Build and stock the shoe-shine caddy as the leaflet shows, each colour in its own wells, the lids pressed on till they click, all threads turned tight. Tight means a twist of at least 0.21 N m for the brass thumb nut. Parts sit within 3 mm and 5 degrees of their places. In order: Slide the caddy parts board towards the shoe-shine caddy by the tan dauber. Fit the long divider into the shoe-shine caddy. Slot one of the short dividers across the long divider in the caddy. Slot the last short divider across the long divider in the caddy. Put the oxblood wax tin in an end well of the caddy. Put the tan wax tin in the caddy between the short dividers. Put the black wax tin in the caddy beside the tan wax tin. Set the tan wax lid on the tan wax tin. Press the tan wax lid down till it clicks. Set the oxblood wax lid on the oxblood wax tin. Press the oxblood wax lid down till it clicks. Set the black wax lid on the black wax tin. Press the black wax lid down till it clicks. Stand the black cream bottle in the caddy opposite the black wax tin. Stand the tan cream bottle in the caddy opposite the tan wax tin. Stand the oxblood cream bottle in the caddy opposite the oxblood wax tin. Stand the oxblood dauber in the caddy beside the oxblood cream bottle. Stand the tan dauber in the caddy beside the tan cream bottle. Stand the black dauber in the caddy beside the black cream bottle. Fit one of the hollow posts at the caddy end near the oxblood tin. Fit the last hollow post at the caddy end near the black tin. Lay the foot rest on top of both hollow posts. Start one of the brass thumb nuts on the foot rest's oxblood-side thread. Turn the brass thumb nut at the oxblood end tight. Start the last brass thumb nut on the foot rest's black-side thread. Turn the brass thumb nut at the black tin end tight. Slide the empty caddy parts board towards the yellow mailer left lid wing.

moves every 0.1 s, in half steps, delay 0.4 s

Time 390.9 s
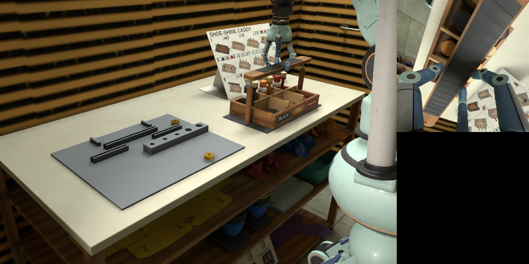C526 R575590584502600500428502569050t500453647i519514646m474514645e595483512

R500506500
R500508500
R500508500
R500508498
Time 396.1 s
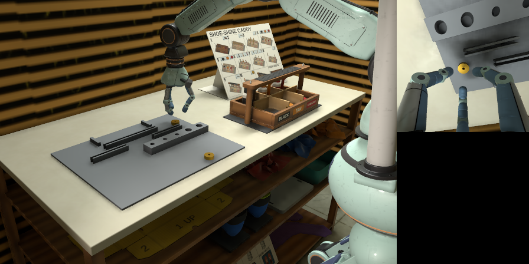C526 R483620542500600500400500497043t500470647i525515646m474515646e548514503

R500500500
hold
hold
R500514500
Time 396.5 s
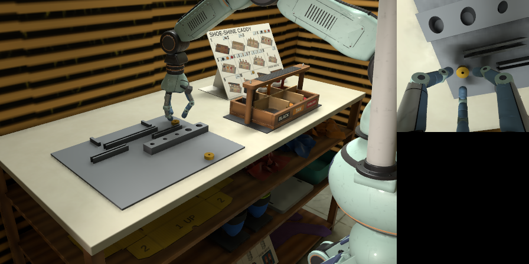C526 R483624542500600500400500496043t500470647i525515646m474515646e547516504

R500528502
R500530502
R500520500
R500510500
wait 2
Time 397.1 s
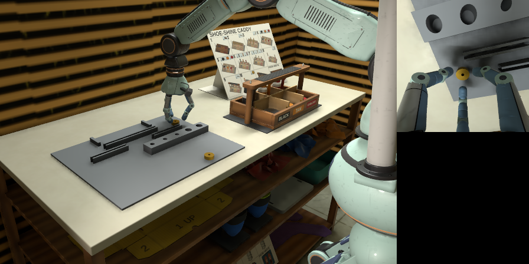C526 R483626542500600500400500496043t500470647i525515646m474515646e546518504

Rt500506500i496498500m504498500
hold
Rt500506500i496498500m504498500
Rt500506500i496498500m504498500
Rt500505500i496498500m504498500
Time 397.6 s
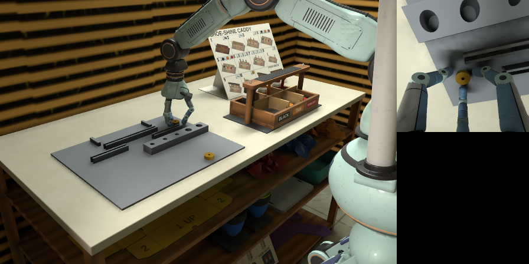C526 R483630542500600500400500496043t500470647i525515646m474515646e545520505

Rt500506500i496498500m504498500
Rt500506499i496497500m504497500
Rt500500499i501500500m504497500
Rt500503499i497497499m503498499
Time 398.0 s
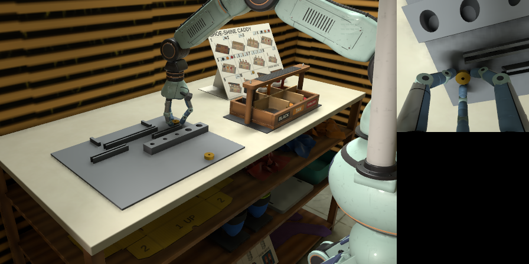C526 R483630542500600500400500496033t500477647i522513646m478513646e545520505

Rt500506497i493495496m506496496
Rt500508497i491495496m506497496
hold
hold
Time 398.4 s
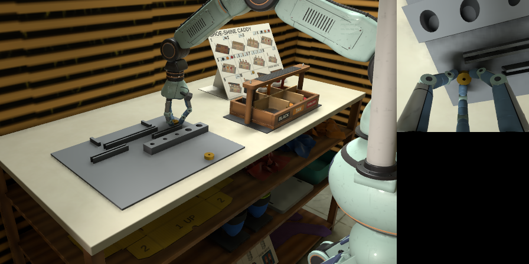C526 R483630542500600500400500496026t500481647i519512647m482511647e545520505

R502484500
R505466503i492494496m507496497
R520454510500494500500
R539450520500486500500t500507497
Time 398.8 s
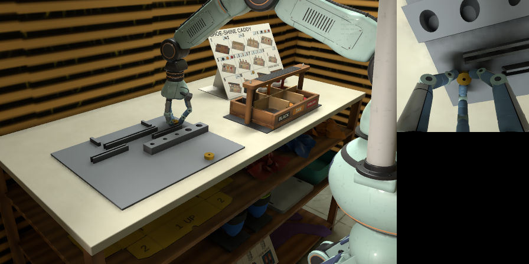C526 R483630542500600500400500496024t500482646i518511646m482510646e545520505

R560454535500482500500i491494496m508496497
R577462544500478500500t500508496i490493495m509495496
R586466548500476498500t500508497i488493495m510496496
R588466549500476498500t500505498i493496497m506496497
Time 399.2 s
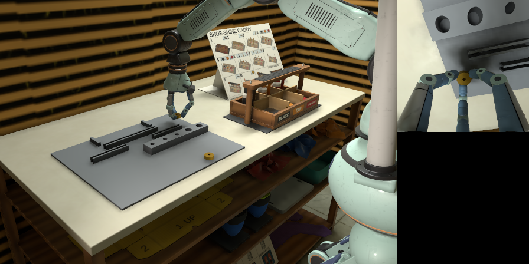C526 R485624543500600500400500494024t500482646i518511646m482510646e548515504

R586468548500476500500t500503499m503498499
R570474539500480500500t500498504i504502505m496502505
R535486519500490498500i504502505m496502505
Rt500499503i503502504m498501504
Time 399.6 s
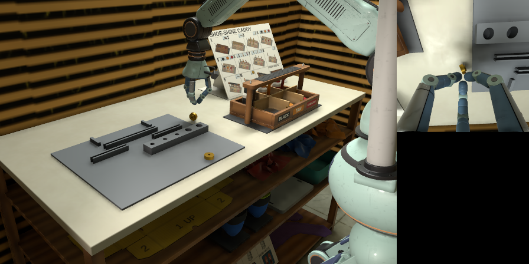C526 R500615552499600500402499478007t500489643i510506642m489506643e558504507

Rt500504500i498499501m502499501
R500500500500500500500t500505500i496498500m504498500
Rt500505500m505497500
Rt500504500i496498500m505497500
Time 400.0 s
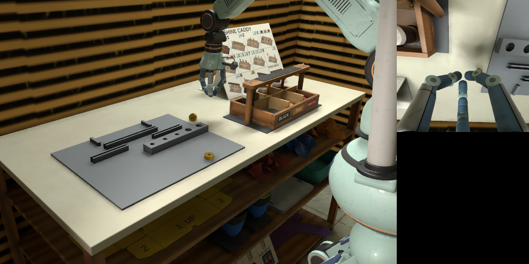C526 R514610560499600500406499465009t500489646i511506645m488507646e566498509

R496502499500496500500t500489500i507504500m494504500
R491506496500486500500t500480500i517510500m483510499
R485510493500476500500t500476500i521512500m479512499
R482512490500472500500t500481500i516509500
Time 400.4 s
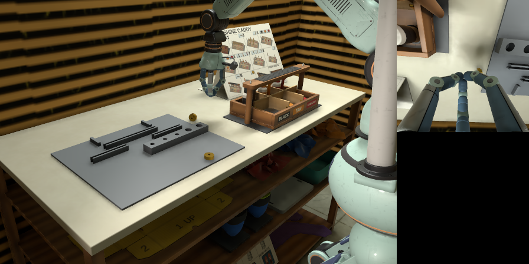C526 R514610560499600500406499465002t500493647i509505647m491505647e566498509

R480514490500470500500
R479514492500470500500
R481512492500472500500
R482512490500472500500
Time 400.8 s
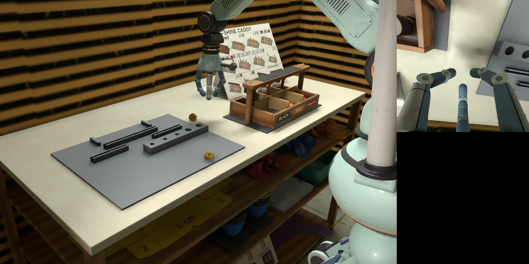C526 R512611559500600499412499453039t500473647i524514647m477514646e565499509

R482512490500472500500
R482514490502472500500
R481514492502470500500
R481512492500470500500
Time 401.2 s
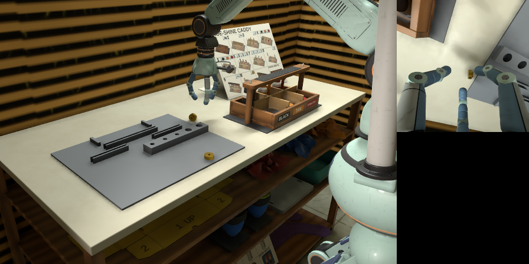C526 R508614557500600499422500437052t500466647i529517647m471517646e562502509

R481512492500472500500
R482512490500472500500
R482514490500472500500
R481516492500474500500
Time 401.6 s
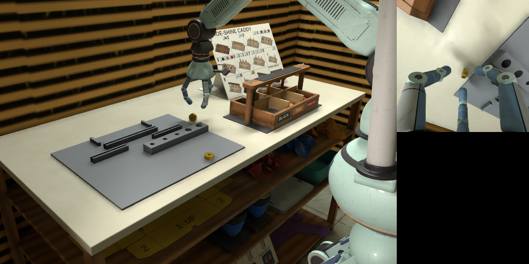C526 R504617555500600500441500420052t500466647i529517647m471517646e559504509

R483522492500478500500
R487532493500486502500
R493540496
R498532500
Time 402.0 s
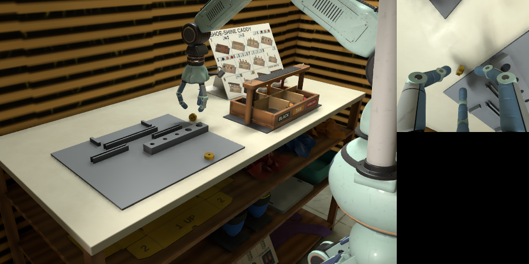C526 R500620553501600500457500410052t500466647i529517647m471517646e556507508

R500520500
R500508500
hold
hold
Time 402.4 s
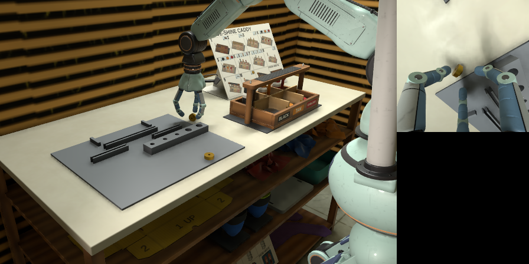C526 R497627551500600499467499406052t500466647i529517647m471517646e553512509

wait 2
R499500496
R498500491
R496500491
R496500491
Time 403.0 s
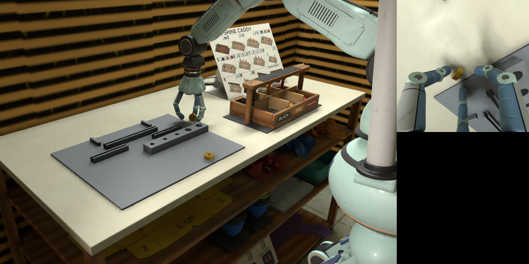C526 R497629551500600499467499406052t500466647i529517647m471517646e552513509

R497500493
R497500493
R497500493
R497500495
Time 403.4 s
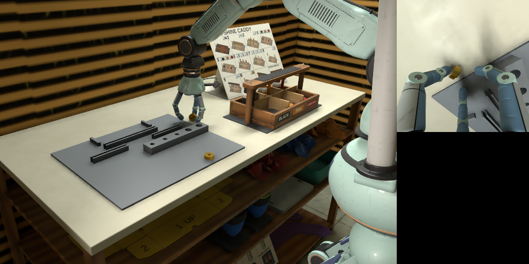C526 R497629550500600499467499406052t500466647i529517647m471517646e552513509

R499500496
R499500496
hold
hold
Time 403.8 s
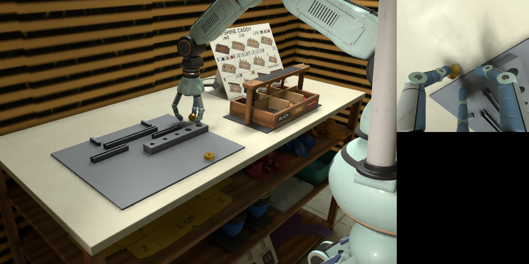C526 R496629548500600499467499406052t500466647i529517647m471517646e552513508

hold
hold
hold
R501502506495492503500t500502500i498499500m501499500
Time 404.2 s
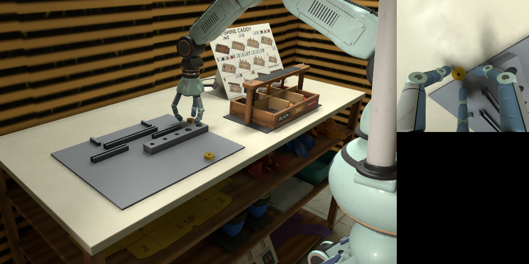C526 R496629548500600499467499406052t500466647i529517647m471517646e552513508

R504504511492482509500t500506498i494496498m506497498
R503506513487478512500t500502500i499499500m501499500
R504506511487480512500t500505499i495497499m505497499
R503510507493488507500t500501501i500500501m501499501
R502512502t500503499i497498499m503498499
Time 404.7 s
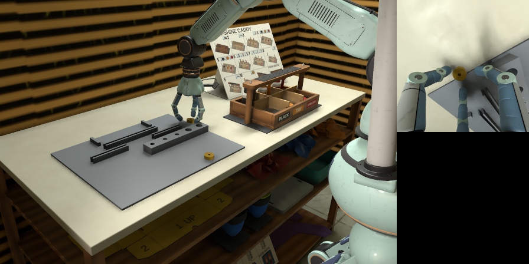C526 R496629548498600497471497404051t500467647i529517647m471517646e552513508

R500508500500498500500t500499501i501501501m499501501
Rt500499500
Ri501501501m499501501
Rt500504500i496498500m503498500
